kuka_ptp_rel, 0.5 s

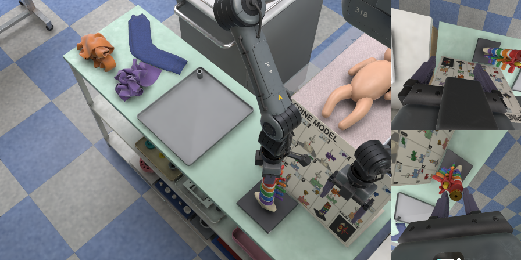R joints 98 1 -134 90 -46 8 -131, 449 -27 265, 0 0 -100, 76 65 0, 35. L joints -12 2 -8 126 -18 -97 25, 393 181 293, 29 0 -96, 0 -100 0, 94. Torso joints 673. Base. Camera 949 312 1504, -31 -42 -85, -73 68 -7

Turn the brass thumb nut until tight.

R: PTP_REL {A1 1.38, A2 -1.11, A3 -2.18, A4 0.33, A5 2.60, A6 1.31, A7 -18.22}
R: GRIP(15.9)
L: PTP_REL {A1 0.04, A2 -0.07, A3 -0.01, A4 0.11, A5 0.01, A6 -0.17, A7 -0.03}
SET_torso({t1 -1.0})
